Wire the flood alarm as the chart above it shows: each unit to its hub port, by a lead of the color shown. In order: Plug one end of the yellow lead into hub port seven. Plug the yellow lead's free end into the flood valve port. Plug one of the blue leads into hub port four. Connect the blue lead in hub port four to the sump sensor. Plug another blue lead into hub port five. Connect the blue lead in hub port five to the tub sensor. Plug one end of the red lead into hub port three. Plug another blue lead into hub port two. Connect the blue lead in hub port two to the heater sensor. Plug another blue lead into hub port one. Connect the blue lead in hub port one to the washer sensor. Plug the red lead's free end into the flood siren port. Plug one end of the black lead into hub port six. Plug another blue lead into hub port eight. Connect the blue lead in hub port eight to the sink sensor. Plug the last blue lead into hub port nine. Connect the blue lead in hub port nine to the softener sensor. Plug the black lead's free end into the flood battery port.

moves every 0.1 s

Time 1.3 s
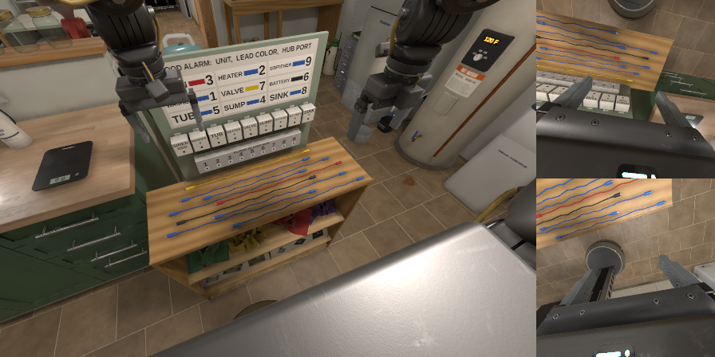C552 R560576344500600500594500534110e610488309 L445576343500600500406500466110e411501292 E480552

hold
R500497500 L500497500
R500490500e500491500 L500490500e500491500
R500481500e500481500 L500481500e500481500
R499474499e500474500 L500474499e500474500
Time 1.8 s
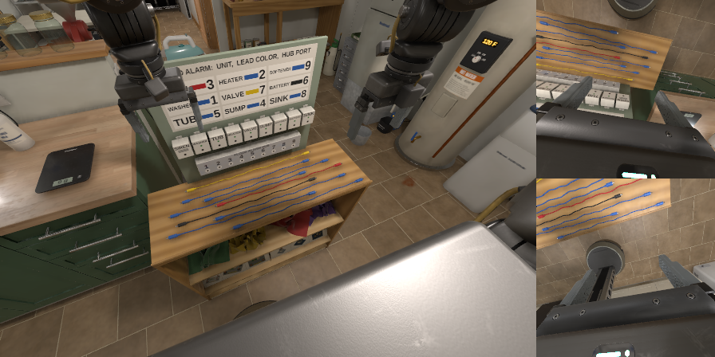C552 R560575344500600500594500534110e610489308 L445575343500600500406500466110e411502291 E480552

R500473499e500474499 L500473499e500474499
R500474499e500476499 L500475499e500476500
R500480500e500479502 L500480500e499479501
R500490500e500487502 L500490500e499487501
Le499495501
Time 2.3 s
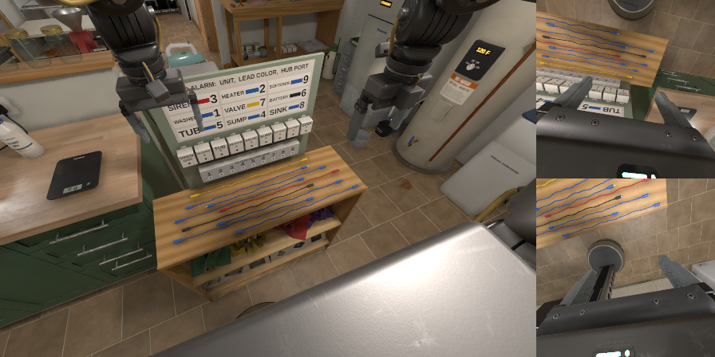C552 R560576344500600500594500534110e610488309 L446576343500600500406500466110e411501292 E480552

hold
hold
hold
hold
B500500497
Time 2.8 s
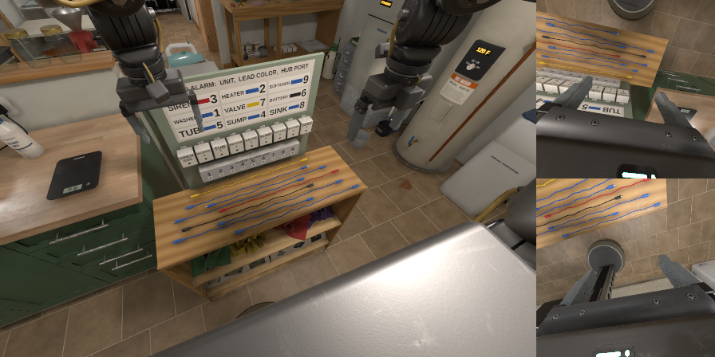C552 R560576344500600500594500534110e610488309 L446576343500600500406500466110e411502292 E480552

B500500492
B500500484
B500500476
L502499500 B500500469
B500500462
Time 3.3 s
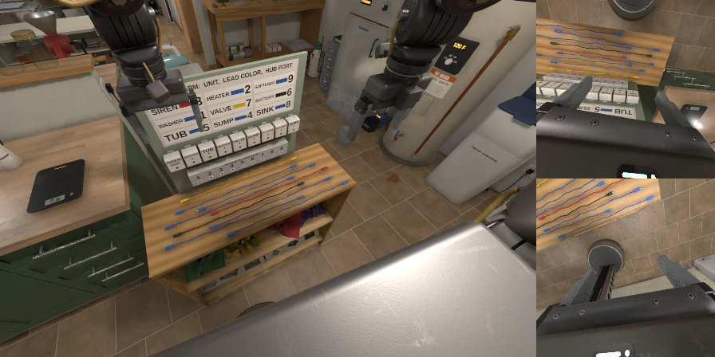C552 R561576344500600500594500534110e609488310 L446576343500600500406500466110e410501290 E480552

B500500456
R501500499 B500500449
B500500443
R501499499 L501500500 B500500437
B500500434
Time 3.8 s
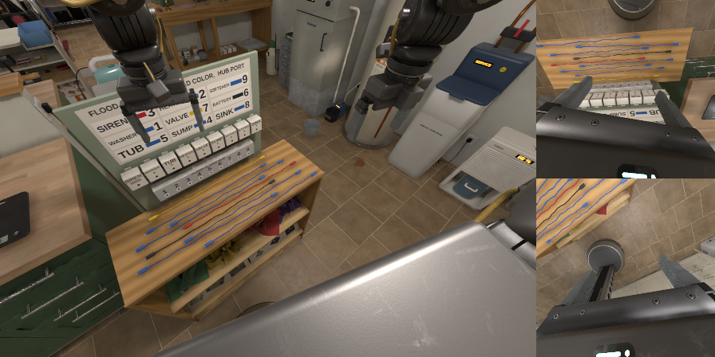C552 R561576344500600500594500534110e608488311 L446576343500600500406500466110e410501290 E480552

B500500429
B500500424
R500500499 B500500419
B500500417
B500500414
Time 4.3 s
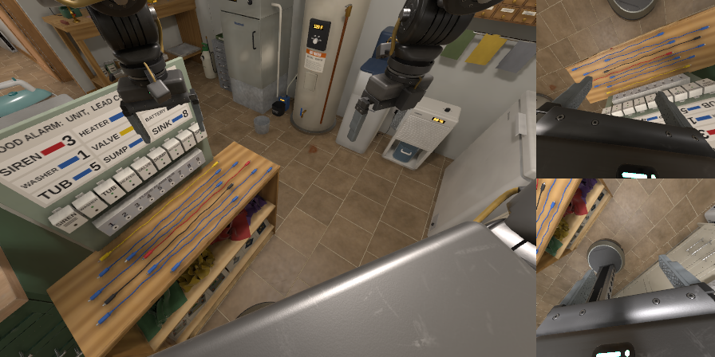C552 R561576344500600500594500534110e607488312 L446576343500600500406500466110e409501289 E480552

L501499500 B500500414
B500500413
B500500411
B500500411
B500500412
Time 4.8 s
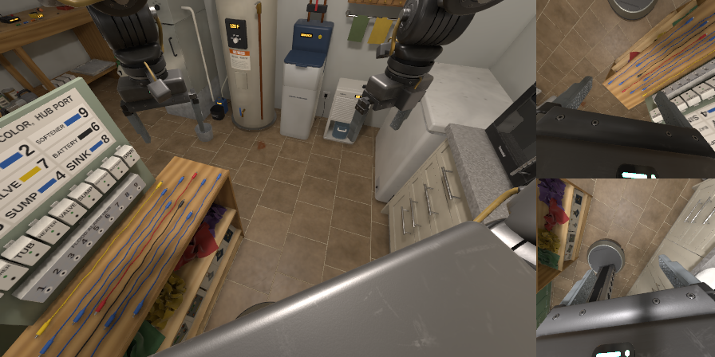C552 R561576344500600500594500534110e607488312 L446576343500600500406500466110e409501289 E480552

B500500415
B500500417
B500500417
B500500421
B500500427
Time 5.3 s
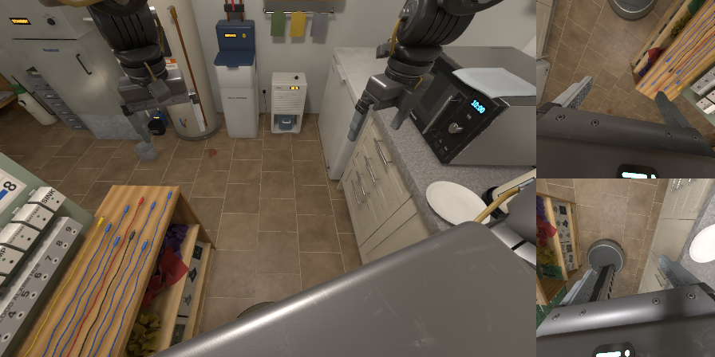C552 R561576344500600500594500534110e608488311 L446576343500600500406500466110e410501290 E480552

B500500430
L499500499 B500500434
B500500441
B500500448
L498500499 B500500454
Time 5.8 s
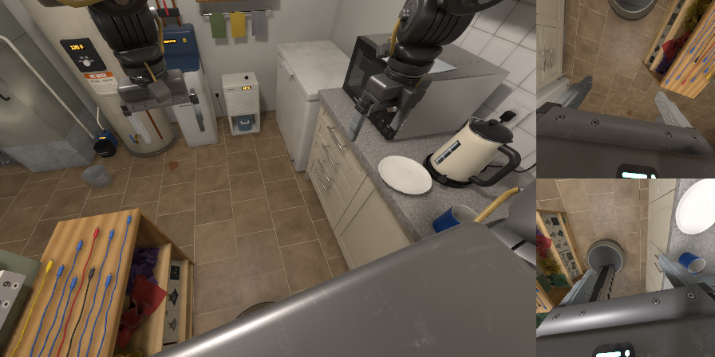C552 R561576344500600500594500534110e608488310 L446576343500600500406500466110e410501290 E480552

R498499500 B500500460
B500500466
B500500473
R499500500 B500500480
B500500489
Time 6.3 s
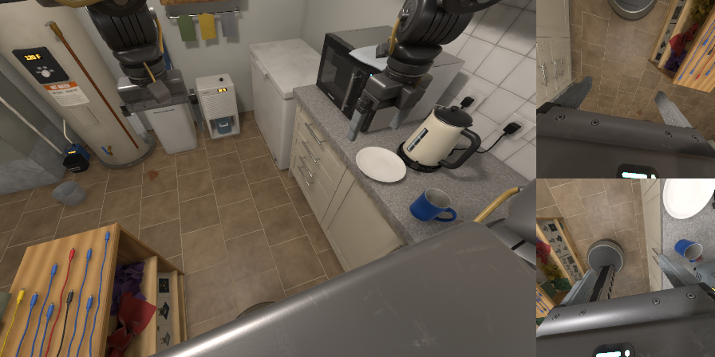C552 R560576344500600500594500534110e609488309 L446576343500600500406500466110e411502291 E480552

R498500500 L498500499
B504500500
B512500500
B520500500
B528500501
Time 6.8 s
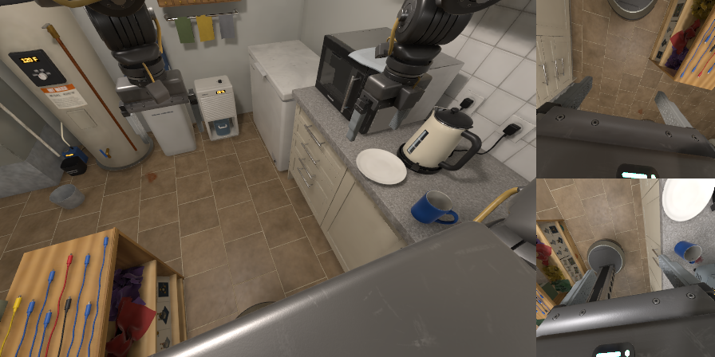C552 R560576344500600500594500534110e610488309 L445576343500600500406500466110e411502292 E480552

B536500501
B544500500
B550500500
R499500501 L499500501 B556500501
B561500501
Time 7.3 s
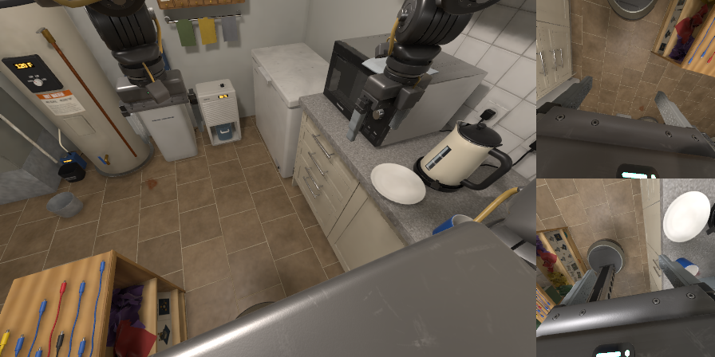C552 R560576344500600500594500534110e611488306 L445576343500600500406500466110e412502290 E480552

B565500500
B568500500
B571500500
B573500501
B574500501
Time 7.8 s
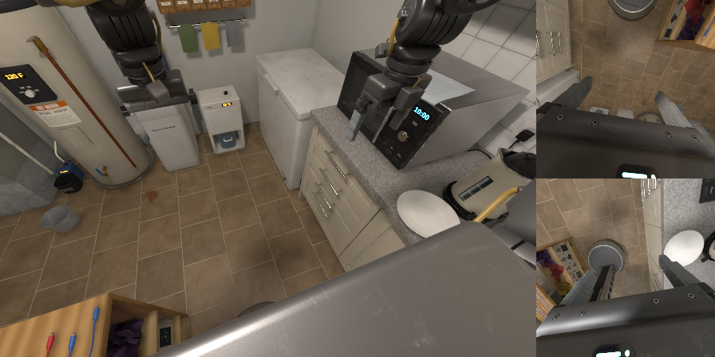C552 R560576344500600500594500534110e611488305 L445576343500600500406500466110e412501288 E480552

B574500501
B573500500
B572500500
B569500500
B564500500
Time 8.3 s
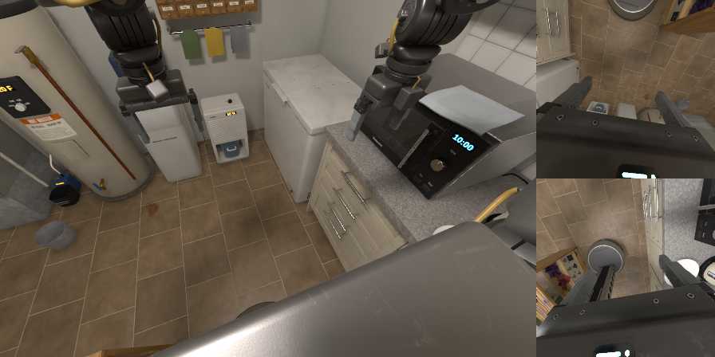C552 R560576344500600500594500534110e611488305 L446576343500600500406500466110e412501288 E480552

B561500501
B555500501
B550500500
B543500500
B535500500
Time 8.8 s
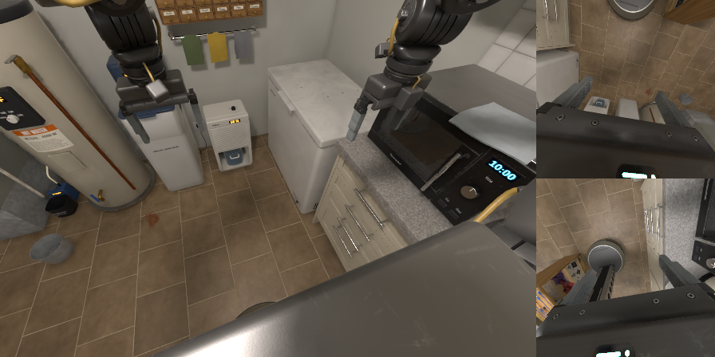C552 R560576344500600500594500534110e611488306 L446576343500600500406500466110e412501289 E480552

B527500500
B520500500
B511500500
B504500501
B500500505
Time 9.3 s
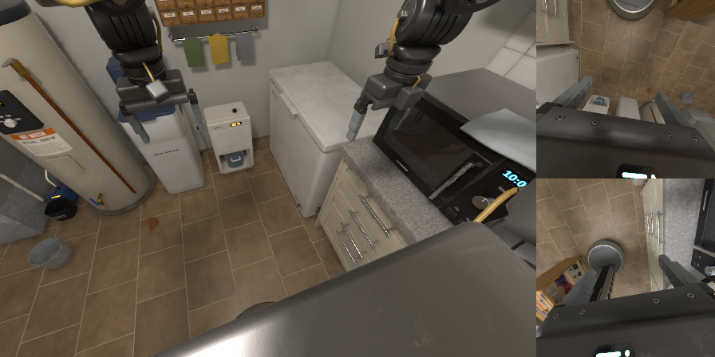C552 R560576344500600500594500534110e610488308 L446576343500600500406500466110e411501291 E480552

B500500512
B500500521
R498500501 B500500528
R497500502 L497501501 B500500535
B500500542
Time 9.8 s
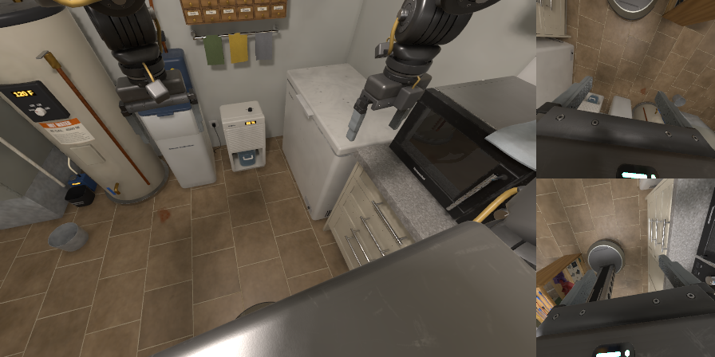C552 R560576344500600500594500534110e611488307 L445576343500600500406500466110e412501293 E480552

B499500549
L499499498 B499500555
R499499499 B500500560
B500500566
B500500571
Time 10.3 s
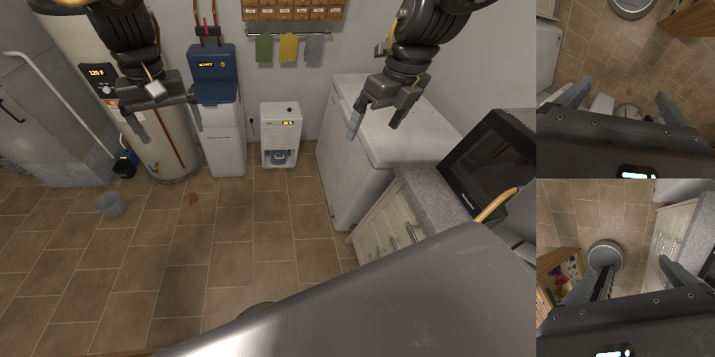C552 R560576344500600500594500534110e611488306 L445576343500600500406500466110e412501294 E480552

B500500576
L499500499 B500500578
B500500581
B500500586
R499500499 L499500499 B500500587
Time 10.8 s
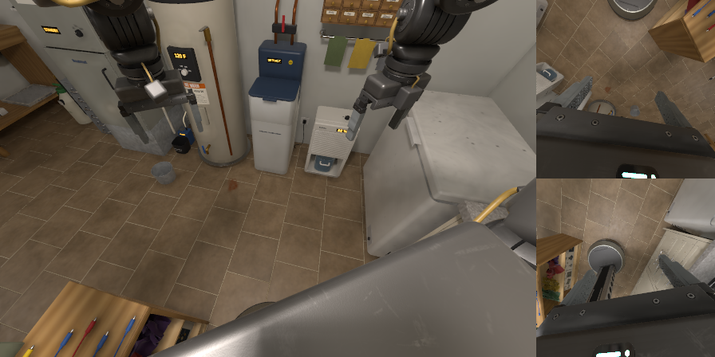C552 R560576344500600500594500534110e612488306 L445576343500600500406500466110e413501295 E480552

B500500588
B500500588
B500500588
R500499499 B500500587
B500500585
